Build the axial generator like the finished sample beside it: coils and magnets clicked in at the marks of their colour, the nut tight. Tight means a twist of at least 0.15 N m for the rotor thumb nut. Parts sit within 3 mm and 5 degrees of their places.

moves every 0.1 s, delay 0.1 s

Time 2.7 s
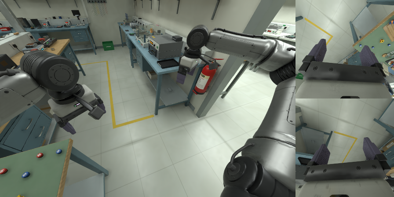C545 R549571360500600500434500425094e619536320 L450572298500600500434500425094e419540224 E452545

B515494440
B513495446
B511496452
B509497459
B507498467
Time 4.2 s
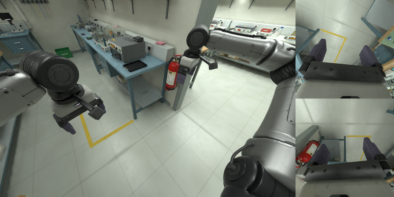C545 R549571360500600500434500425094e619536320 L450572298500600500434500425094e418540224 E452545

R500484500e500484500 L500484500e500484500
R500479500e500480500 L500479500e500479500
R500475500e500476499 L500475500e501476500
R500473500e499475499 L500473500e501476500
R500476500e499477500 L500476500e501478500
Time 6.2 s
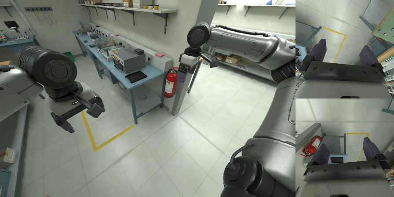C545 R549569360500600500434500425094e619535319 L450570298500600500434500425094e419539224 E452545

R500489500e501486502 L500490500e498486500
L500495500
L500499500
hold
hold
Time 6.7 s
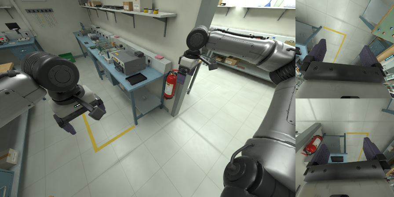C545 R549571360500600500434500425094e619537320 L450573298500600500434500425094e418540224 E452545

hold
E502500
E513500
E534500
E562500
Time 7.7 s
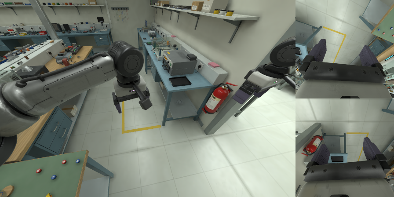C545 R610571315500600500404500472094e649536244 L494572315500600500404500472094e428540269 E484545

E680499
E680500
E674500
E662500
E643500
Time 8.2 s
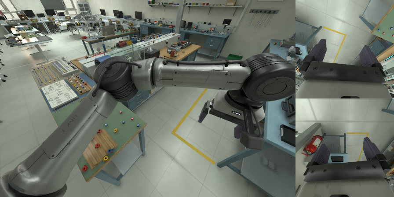C544 R635571196500600500419500559094e602536122 L564572288500600500419500559094e487540312 E536545

E619500
E592500
E561500
hold
hold
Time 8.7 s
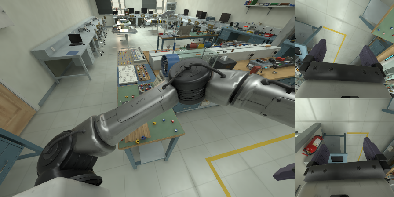C544 R598571132500600500461500592094e532536085 L585572247500600500461500592094e532540308 E567545

hold
hold
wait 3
L498494502500500500460
L495490507500499500460
L486496522500497500460
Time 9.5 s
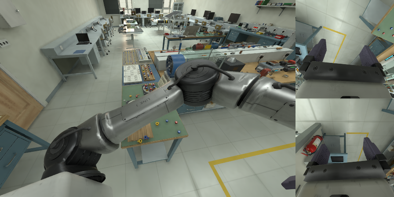C544 R595571129500600500464500593094e528536085 L585572245500600500464500593094e534540307 E569545

L476508537500496500500
L469516549500494501500
L466518553500493501460e468510555
L464519554500491501465e463509553
L464519554501491501500e459510551
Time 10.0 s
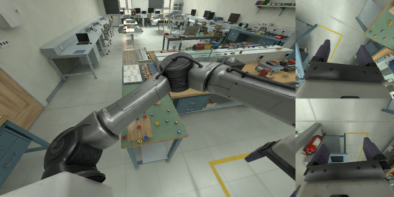C544 R595571129500600500464500593094e528537085 L573575263500600500456500590070e524542327 E569545

L464520555501490501500e457513547
L464519555500489501500e453515545
L464519555500488501500e450515541
L465519554500488501500
L465520553500488501500
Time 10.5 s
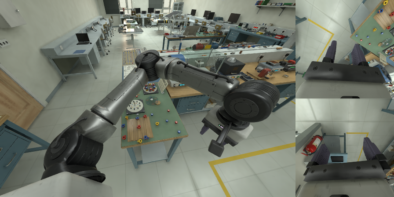C544 R595571129500600500464500593094e528536085 L555585291499600500441500580044e500549351 E569545

L465520553501488501500
L465519553501488501500
L465520553501487501500
L465522553500487501500
L466524552500487501500
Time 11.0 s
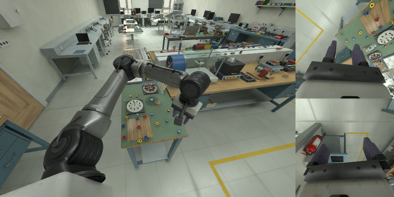C544 R595571129500600500464500593094e528537085 L537595318498600500425498566044e471559365 E569545

L467526551500487501500
L467528550500487501500
L468531549501487501500
L468534548501488501500
L470537546500488500500
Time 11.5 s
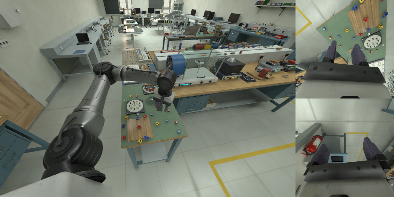C544 R595571129500600500464500593094e528537085 L519609344497600499412497547044e443569367 E569545

L471540544500488500500
L473544541501488500500
L475548539501489501500
L477552535500490501500
L480555531500490500500
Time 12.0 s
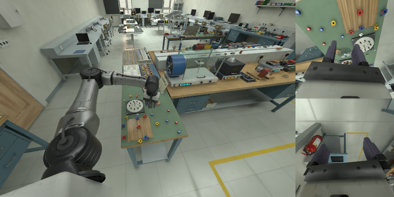C544 R595571129500600500464500593094e528536085 L505630366496600499404497527044e426574364 E569545

L483558525500490500500
L487560520501492500500
L491557514500493500500
L495552509500494500500
L497543505500496500500e518506505
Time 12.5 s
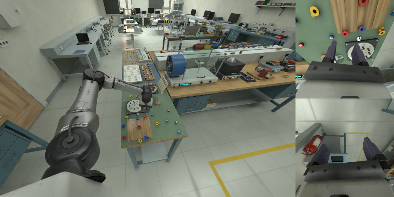C544 R595571129500600500464500593094e528536085 L497660378496600498401496512044e427577364 E569545

L499535502501498500500e519505505
L500524501
L500516501500499500500
L499508501
L500503500
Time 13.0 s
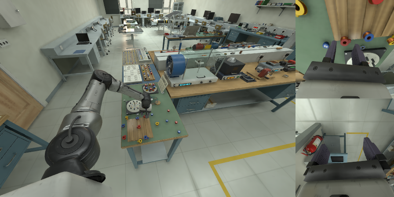C544 R595571129500600500464500593094e528536085 L496676380495600498400496507044e435580366 E569545

hold
hold
hold
L500503499501502499500
L500507499501503498500
L500512499501504497500
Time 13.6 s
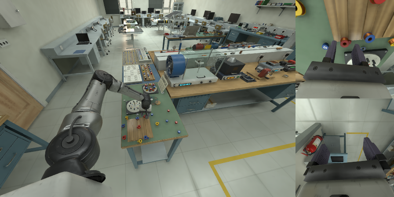C544 R595571129500600500464500593094e528536085 L496678380496600499400496509044e435580366 E569545

L500514500501503497500
L500512500501502498500
L499509500
L500504500
hold
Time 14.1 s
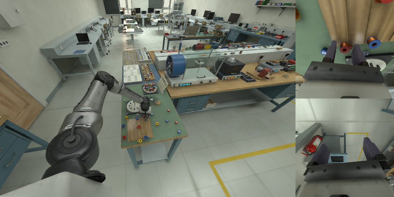C544 R595571129500600500464500593094e528536085 L495683380500600500401500512044e437582366 E569545

hold
L500500500500500500460
L500500500500500500460
L500500500500500500460
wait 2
L500500500500500500464
hold
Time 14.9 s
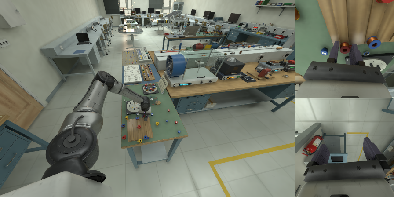C544 R595571129500600500464500593094e528536085 L496683380500600500401500512027e437582366 E569545

hold
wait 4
L500493500
L499484500
L495471504500498500500
L489462509500496500500
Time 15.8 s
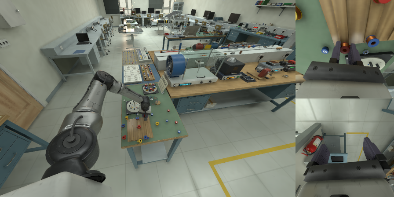C544 R595571129500600500464500593094e528536085 L495681379500600500401500512024e435581366 E569545

L476461519500493500500
L464468528500491500500
L455480535500489500500
L452490537500488500500
L452499537500489500500
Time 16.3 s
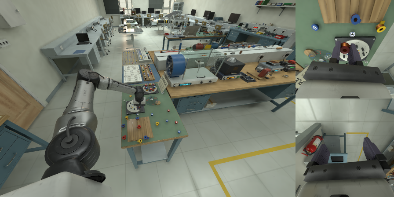C544 R595571129500600500464500593094e528536085 L482664390500600500400500500024e418576361 E569545

L454505536500490500500e486501492
L459511532500492500500
L467515526501493500500
L477519518
L486521512500498500500
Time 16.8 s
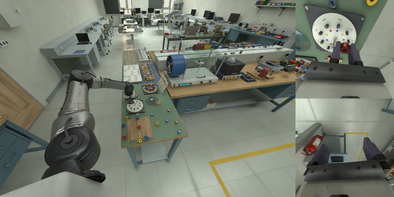C544 R595571129500600500464500593094e528536085 L460667407500600500401500483024e412576359 E569545

L493518506500499500500
L498512502
L500506500
hold
L500501500
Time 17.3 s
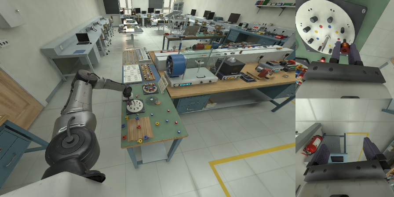C544 R595570129500600500464500593094e528536085 L456675410500600500402500481024e416577361 E569545

hold
hold
hold
L500502500
L500505499
L500508499
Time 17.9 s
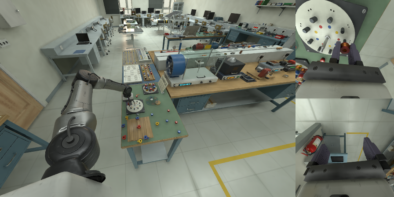C544 R595571129500600500464500593094e528536085 L456675410500600500402500481024e417577361 E569545

L500510500
L500510500
L500510500
L500509500
L500507500
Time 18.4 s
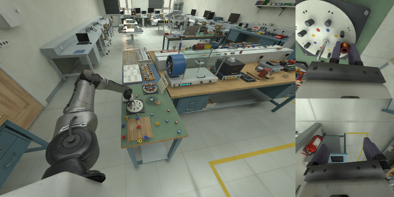C544 R595571129500600500464500593094e528536085 L456680410500600500402500481024e420578362 E569545

L500508500
L500511500
L500514500500500500500
L499516500
hold
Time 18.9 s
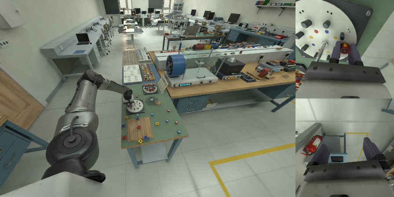C544 R595571129500600500464500593094e528536084 L456682410500600499402500481025e423579363 E569545

L500515499
hold
hold
L500508499501501499510
L500501499
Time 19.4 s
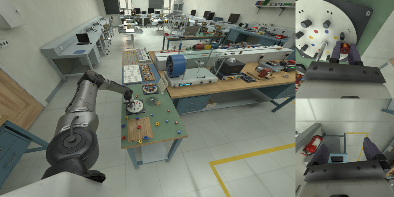C544 R595571129500600500464500593094e528537084 L456682410499600499402499480024e423579363 E569545

L500500499
hold
hold
L499500500
hold
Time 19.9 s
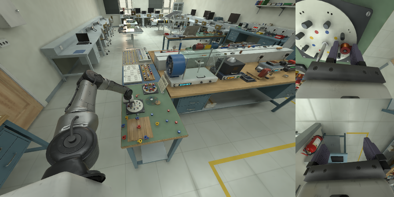C544 R595570129500600500464500593094e528536085 L456682410500600500402500481034e422579363 E569545

hold
hold
L500493500500500500510
L500486498500503499500
L500484491500514498500
L500487482499526496500
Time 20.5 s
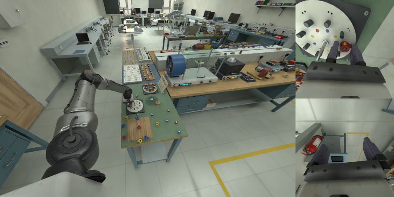C544 R595570129500600500464500593094e527536085 L456679410500600500402500482034e419578362 E569545

L500492476498536494500
L499495474498542493500
L499498473497546493500
L498499473496547494500
L498500473494546495500
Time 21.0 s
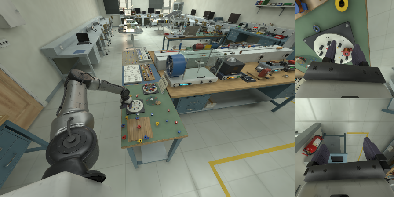C544 R595570129500600500464500593094e528536085 L456675398508600494410510543044e409575357 E569545

L498501474494544496500
L498502475494539497500
L497502476495534498500
L497504477496525499500
L498506480497516499500
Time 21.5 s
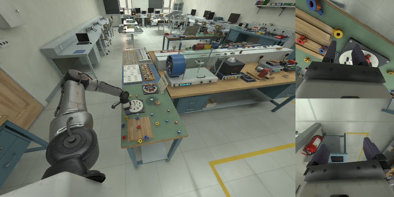C544 R595570129500600500464500593094e528536085 L455676385505598479462521590044e407574356 E569545

L499508486498508500500
L499508493
L500505497
hold
L500501500
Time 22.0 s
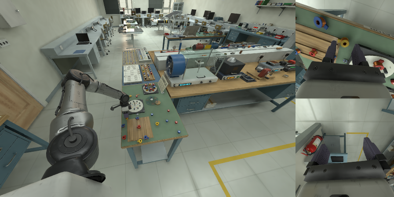C544 R595570129500600500464500593094e528536085 L454679379502597476476524594044e408574357 E569545

hold
hold
hold
L500503500499499498494
L499506499498498496500
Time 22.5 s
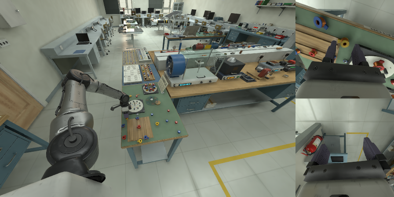C544 R595570129500600500464500593094e528536085 L454679379502597476476524594044e408574357 E569545

L499511498497497496500
L500513497497497496500
L502512497
L502509498
hold
